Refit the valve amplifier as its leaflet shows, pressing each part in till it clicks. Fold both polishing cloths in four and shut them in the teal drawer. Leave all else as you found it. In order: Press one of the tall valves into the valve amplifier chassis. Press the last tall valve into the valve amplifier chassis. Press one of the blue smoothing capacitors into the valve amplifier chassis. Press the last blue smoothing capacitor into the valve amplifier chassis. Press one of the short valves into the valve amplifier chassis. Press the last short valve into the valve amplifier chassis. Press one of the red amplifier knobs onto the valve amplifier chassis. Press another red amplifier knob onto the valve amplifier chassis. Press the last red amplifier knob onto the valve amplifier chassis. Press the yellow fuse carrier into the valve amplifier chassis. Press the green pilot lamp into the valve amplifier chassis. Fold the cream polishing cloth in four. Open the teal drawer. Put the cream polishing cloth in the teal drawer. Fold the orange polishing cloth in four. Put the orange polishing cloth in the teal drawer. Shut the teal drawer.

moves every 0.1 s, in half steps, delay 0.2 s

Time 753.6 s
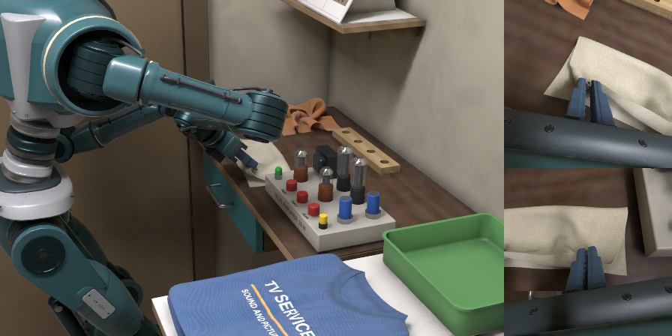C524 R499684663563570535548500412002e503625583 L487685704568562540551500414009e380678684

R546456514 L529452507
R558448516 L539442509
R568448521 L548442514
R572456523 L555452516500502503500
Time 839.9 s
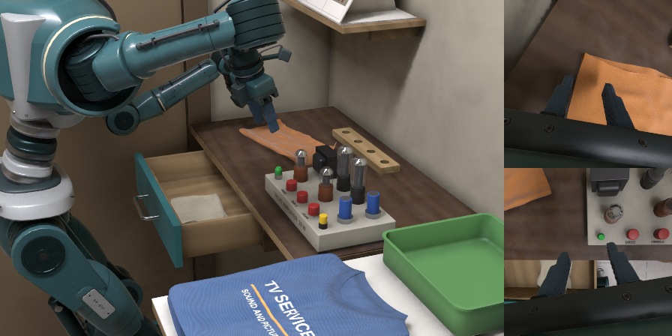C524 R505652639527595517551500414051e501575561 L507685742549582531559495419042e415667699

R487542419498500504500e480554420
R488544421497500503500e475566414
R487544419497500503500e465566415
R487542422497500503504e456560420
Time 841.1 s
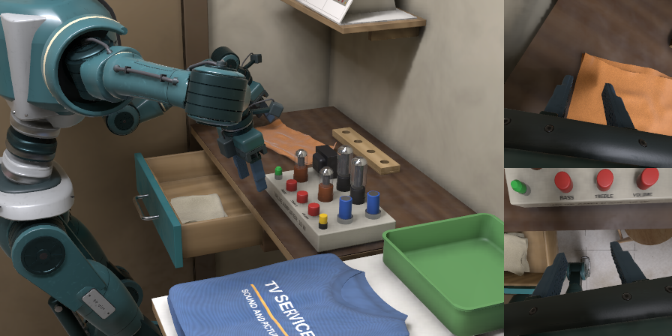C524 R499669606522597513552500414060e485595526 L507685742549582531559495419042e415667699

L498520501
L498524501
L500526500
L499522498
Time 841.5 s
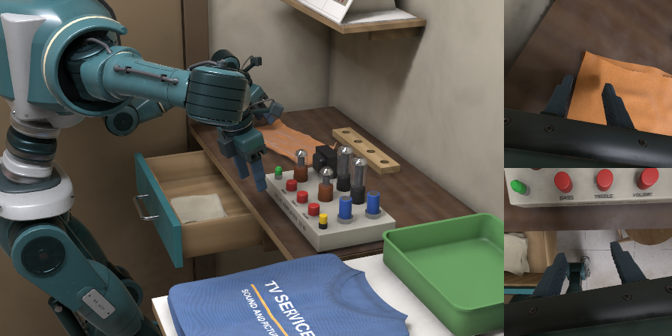C524 R499669605522597513552500414060e485595526 L507687742549582531559496419042e415667699

L499516498
L500508500
hold
hold
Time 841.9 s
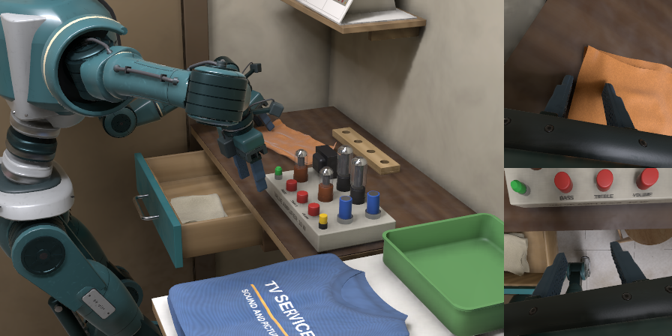C524 R499669605522597513552500414060e485595526 L507691742548582531559496419042e413668699

L502502499500500500495
L505502496500500500490
L505502493
L503504495500500500494
L503504495
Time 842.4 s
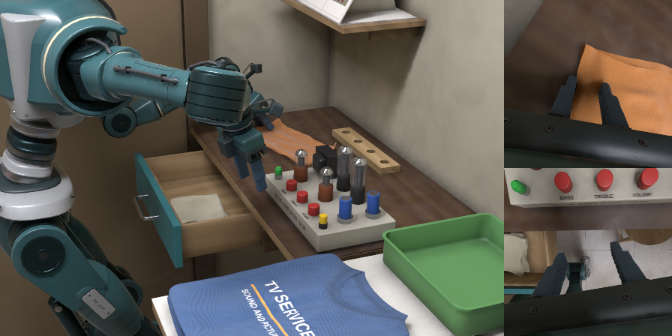C524 R499669605522597513552500414060e485595526 L507691742549582531559495419032e414668698

L503504497500500500495
L503504495
L503504495500500503495
L505504493
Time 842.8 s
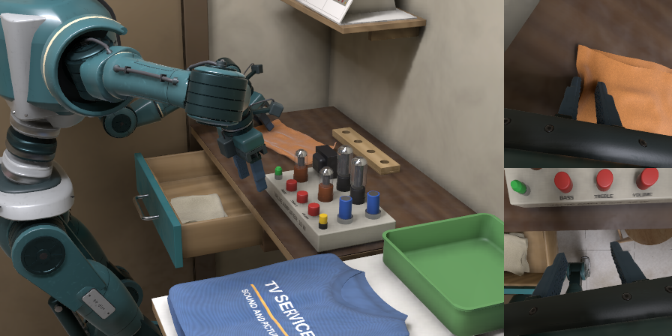C524 R499669605522597513552500414060e485595526 L508691741549582531559495419021e414668698

L503504495500500500494
L503504495500500500500
L503504495500500500497
L503504495
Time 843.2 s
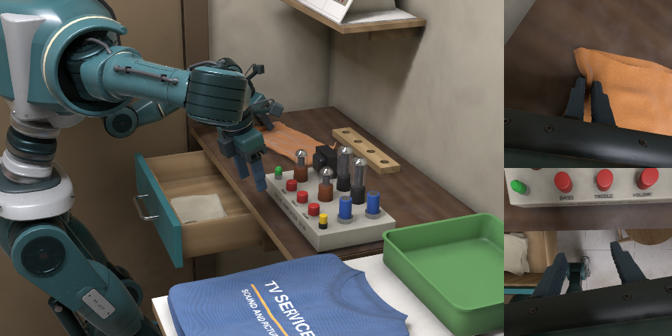C524 R499669605522597513552500414060e485595526 L509691740549582531559495419010e415667697

L503504495
hold
L500504497498500501495
hold
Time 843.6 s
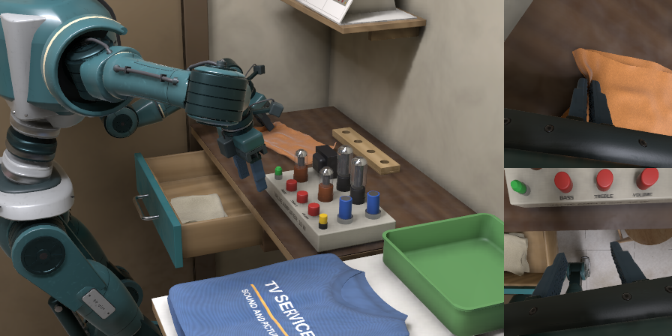C524 R499669605522597513552500414060e485595526 L509691739549581531559495419005e415667697

L502504499
hold
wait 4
L502496499501500502500
L503488497
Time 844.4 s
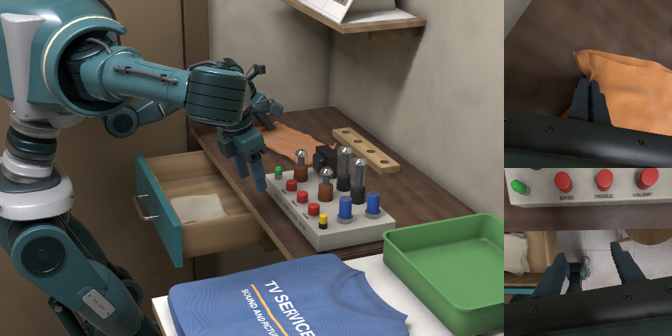C524 R499669605522597513552500414060e485595526 L510691739549582531559495419003e415667697

L506476495503500503500
L506468492503500503500
L510460487504500502500
L513458481504500502500
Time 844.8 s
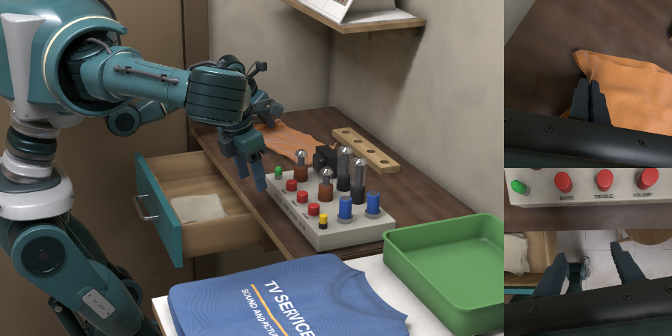C524 R499669606522597513552500414060e485595526 L510688738547582532559497419003e417667697

L518458477507500505500
L521458475507500505500
L521464472507500505500
L519470473505500503500
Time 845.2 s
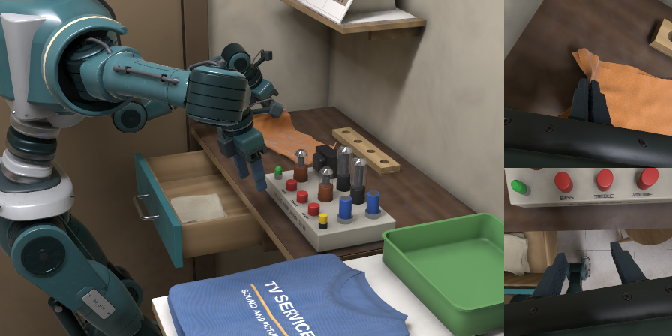C524 R499669606522597513552500414060e485595526 L513679734545582535559502419003e421664696

L513482481
hold
hold
hold
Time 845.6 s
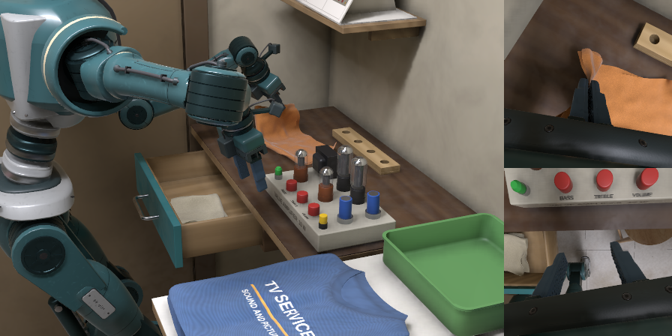C524 R499669605522597513552500414060e485595526 L517674729544582537559505419003e426661694

hold
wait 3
L510490487503500503500
L519482473507500505500
L529478463510500505500
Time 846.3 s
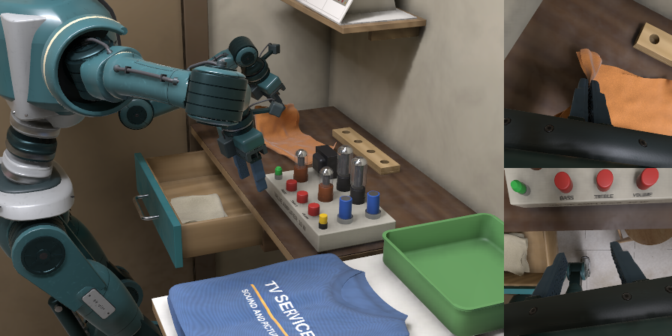C524 R499669606522597513552500414060e485595526 L517674729544582537559505419003e426661694

L532484457511500504500
L535488452511500501500
L536496449511500501500e523480483
L536506449511502501500e520480496
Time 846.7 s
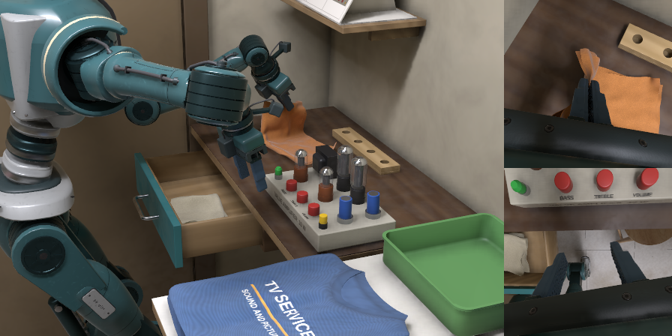C524 R499669606522597513552500414060e486595526 L523670721541581543559512420003e431657691

L535514452510502502500e520478499
L534522453508500501500e520478499
L534526456507500499500e519478495
L529530463506502498500e515484487
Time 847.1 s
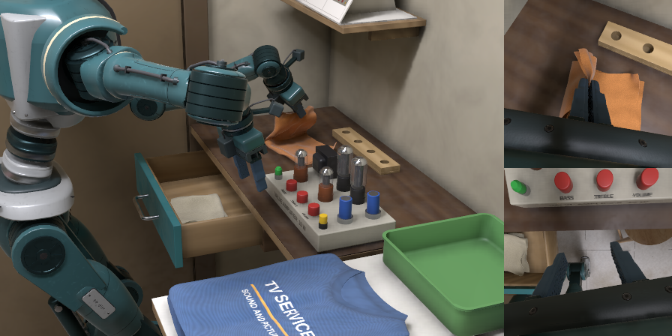C524 R499669606522597513552500414060e486595526 L530672711541577548558519421003e436653689

L523528468504502499500e512486490
L516526476e510486494
L511518485e509488498
L505510493e503494500
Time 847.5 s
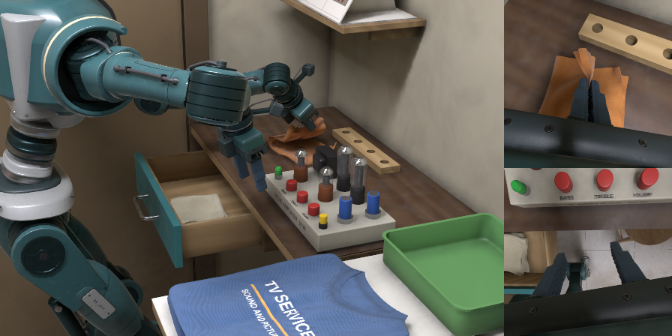C524 R499669606522597513552500414060e486595526 L536678702542575551558522421003e439649687

hold
L500500500
hold
L502502499
L505506493503500500500
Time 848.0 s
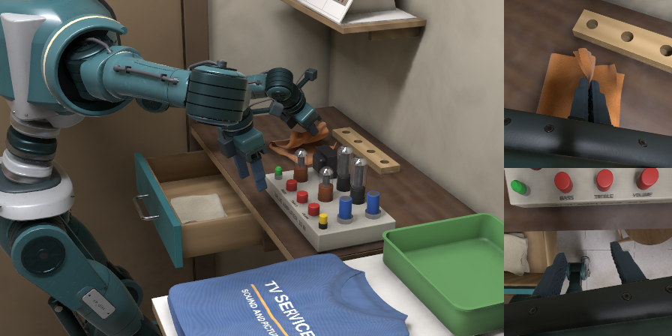C524 R499669606522597513552500414060e486595526 L537679701542575551557522421003e440647687

L508512488
L511516485
L511516485501500502500
L508514488
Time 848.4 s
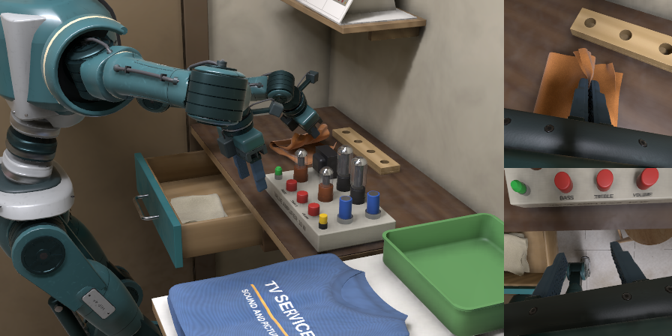C524 R499669606522597513552500414060e486595526 L538681700542575552558523421003e441646685

L508510491
hold
L502502499
hold
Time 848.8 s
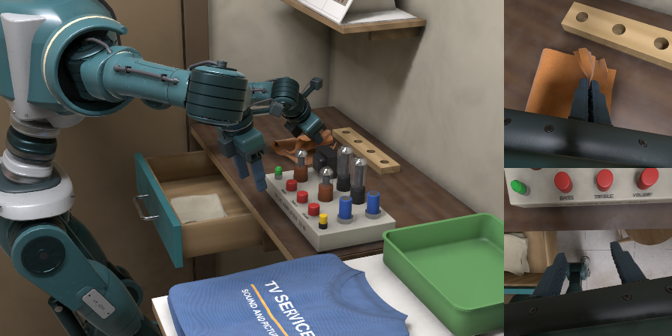C524 R499669605522597513552500414060e486595526 L540684697541575552557524422003e443643683

hold
L500500497499500498511e501500507
L503500495495500497523
L505500493492500494500
L508502491489500491517
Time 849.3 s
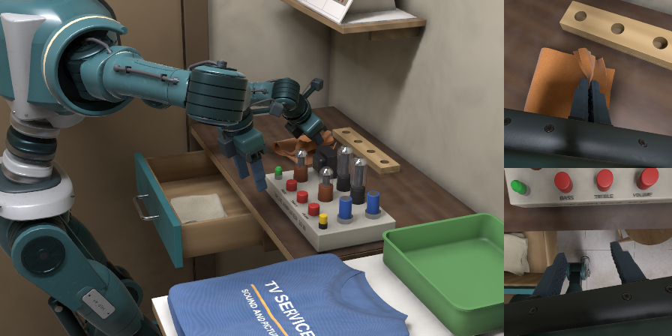C524 R499669606522597513552500414060e486595526 L540684697541575552558523421003e443643683

L506504492489500493500
L505502493490500495500
hold
hold
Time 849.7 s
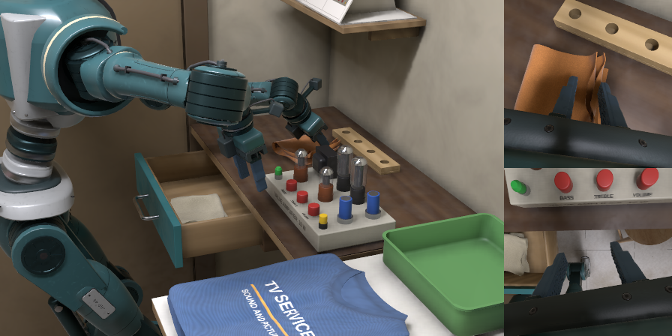C524 R499669606522597513552500414060e486595526 L541684695545576547559515420030e443644684

L500500500
hold
L500498500500500500503
L498490501497500497500
L497480505495500497503
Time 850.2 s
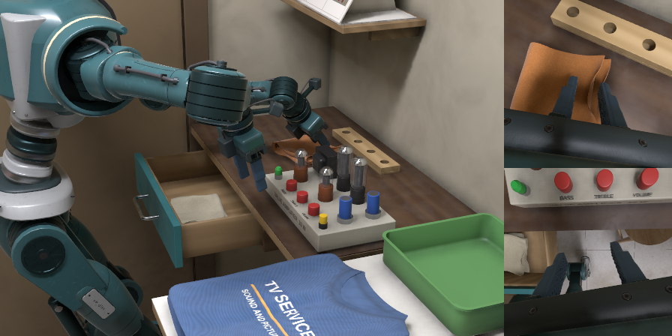C524 R499669606522597513552500414060e485595526 L542684695546576545559512420030e442644684

L489472515492500496500
L482470523489500496504
L476478531487500498500
L473486539486500499503
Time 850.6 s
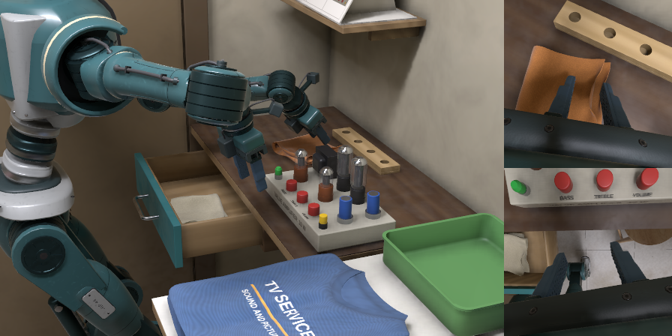C524 R499669605522597513552500414060e485595526 L541680696548577543559508420036e441646686

L471494543486500502500
L471498543486500502500
L471504543487500503500
L471510543488500505500
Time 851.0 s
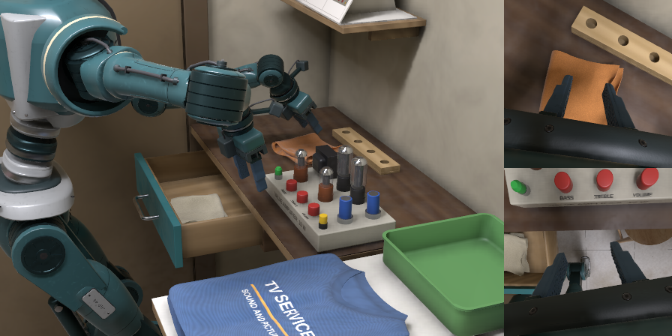C524 R499669606522597513552500414060e486595526 L535677704549580535559499419043e436652692

L477512535491500505500
L485510526494500502503
L492506512
hold
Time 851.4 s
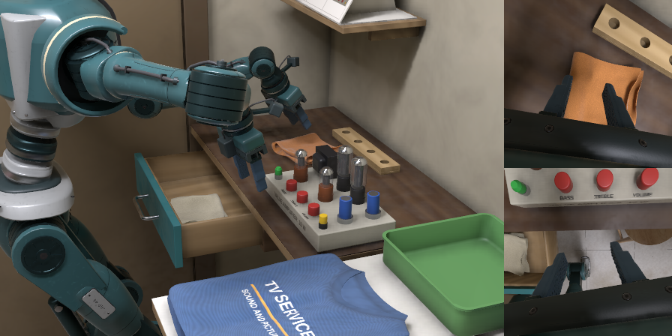C524 R499669606522597513552500414060e486595526 L529679712546584528559494419043e432654698

L500500500
hold
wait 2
L497514497497500503500
L495528494495500507500
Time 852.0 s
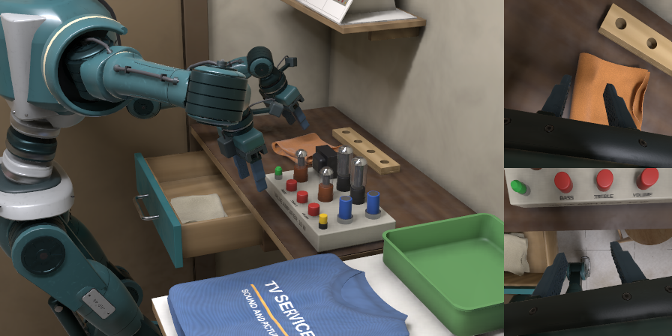C524 R499669606522597513552500414060e485595526 L528679714546585527559493419046e431655699

L496540495494500508500
L497540497494500508500
L499536498
L500528500
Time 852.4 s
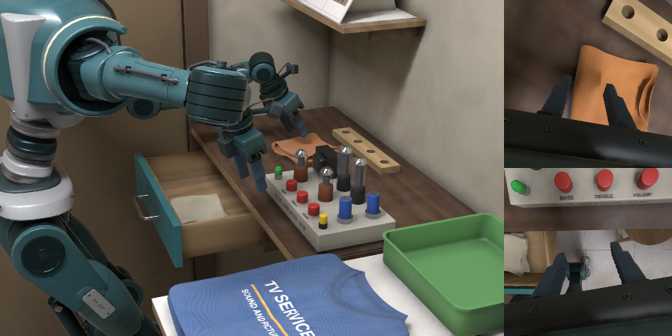C524 R499669605522597513552500414060e486595526 L528685713543587524559493420046e431655698

L500522500
L500516500
hold
hold
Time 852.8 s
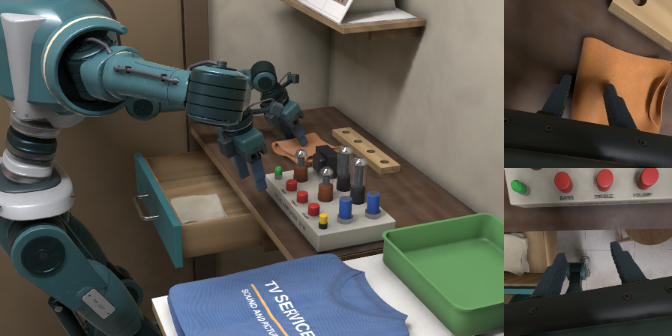C524 R499669606522597513552500414060e486595526 L528691713541588523559493420046e431655697

L502504499500500500494
L502504496500500500489
L505504493
L505506496498500501493
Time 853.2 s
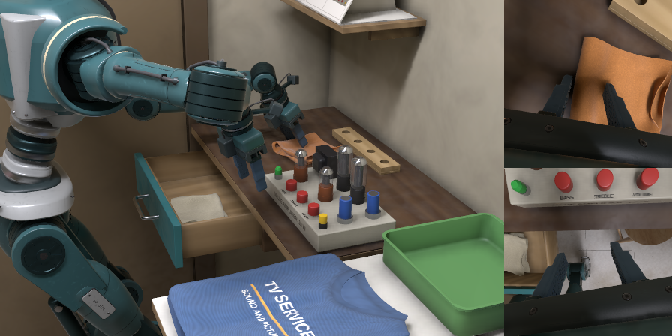C524 R499669605523597513552500414060e486595526 L528691713542588523559493420040e431656697

L503504495
L503506497501500502494
L503504495
L502504496501500502494
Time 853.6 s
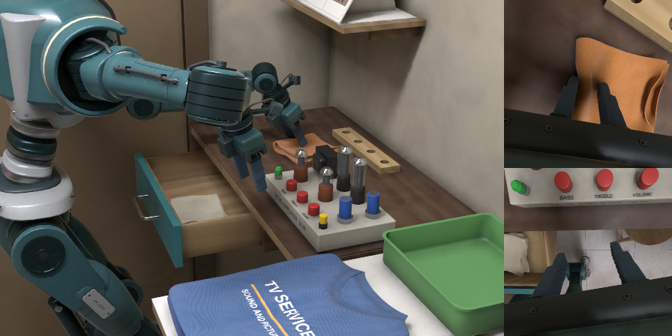C524 R499669605522597513552500414060e486595526 L529691712542588522559492420024e432655697

L503506495
L503506495498500501495
L505504493
L503506495
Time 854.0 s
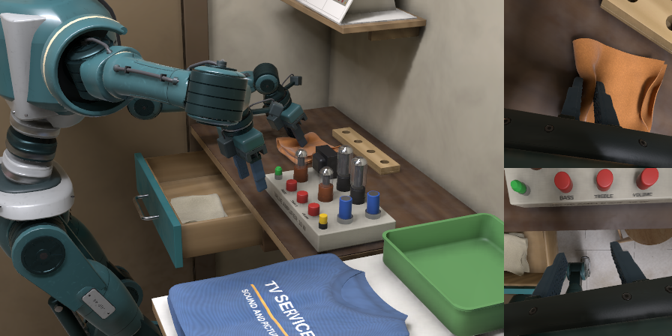C524 R499669605522597513552500414060e486595526 L529691711542588523559493419013e432655696

L502506496500500500497
hold
hold
L502506499498500501497
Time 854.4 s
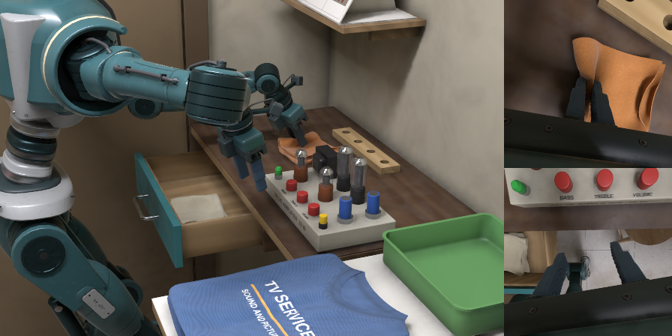C524 R499669605523597513552500414060e486595526 L530691710542588523559493420009e433654695

hold
L500506497498500501504
hold
L500506497500500500497
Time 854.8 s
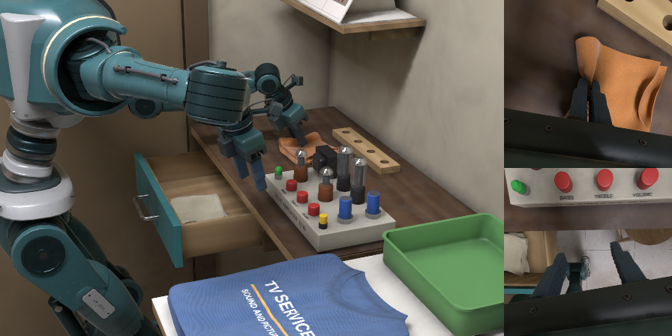C524 R499669605523597513552500414060e486595526 L530691710542588523559493420004e433654695

hold
hold
L500500500500500500504
hold
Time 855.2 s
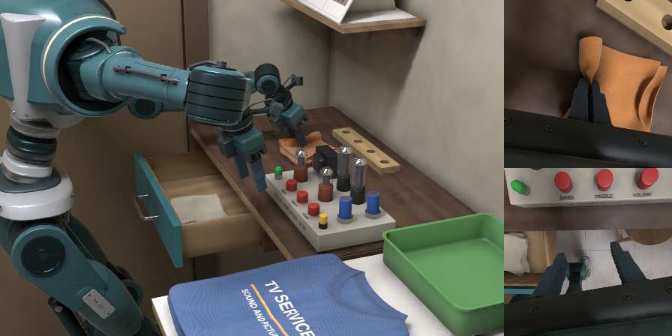C524 R499669605523597513552500414060e486595526 L530691709542588523559493420004e433654695

hold
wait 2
L500502500500500500495
hold
hold
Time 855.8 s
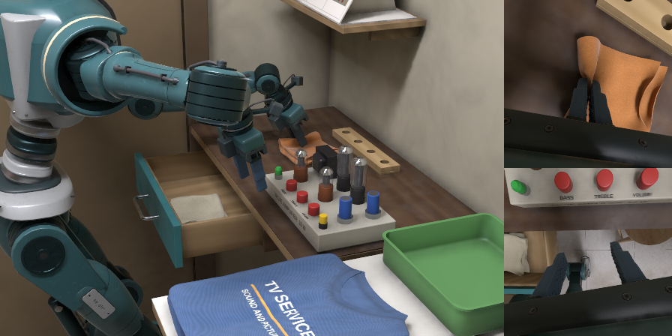C524 R499669605522597513552500414060e485595526 L530691709542588523559493420005e433654695

hold
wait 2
L500494500
L500486497500502503500
L502474496
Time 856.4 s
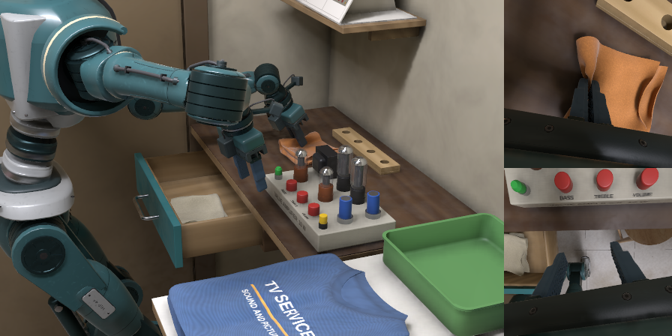C524 R499669605522597513552500414060e485595526 L530691709542588523559493420003e433654695

L505464493503500503500
L508454491506500500500
L508452488507500499500
L504468492
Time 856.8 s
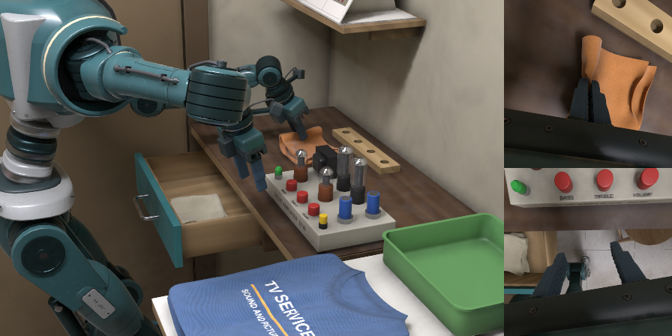C524 R499669606522597513552500414060e485595526 L530686709541588523558494419003e434653695

L502488496
hold
hold
hold
L502490496503500500500
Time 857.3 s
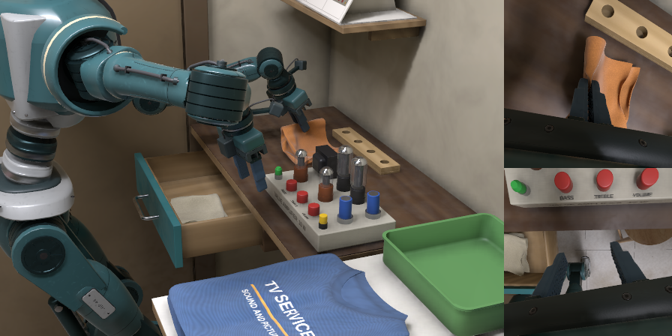C524 R499669606522597513552500414060e486595526 L531680707541587526558496419003e436651694

L504476489506500500500
L504460483507502499500
L500452482507504499500
L489450483506512498500
L476454487506520495500
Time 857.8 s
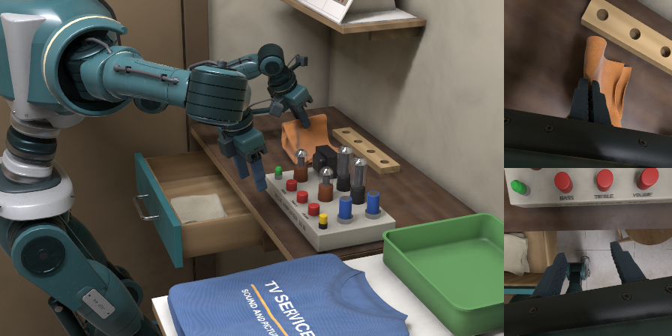C524 R499669605522597513552500414060e485595526 L532675705542586528558499419003e437650693

L463466490503522495500
L457474492503522495500
L460482492502518496500
L469490495502514496500
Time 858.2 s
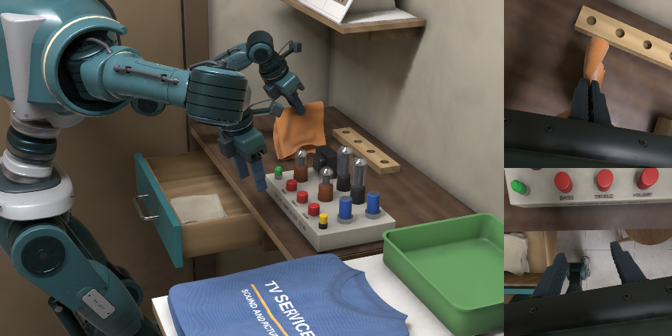C524 R499669606522597513552500414060e486595526 L527666702548584526548500412003e434653695

L483496496
hold
hold
hold
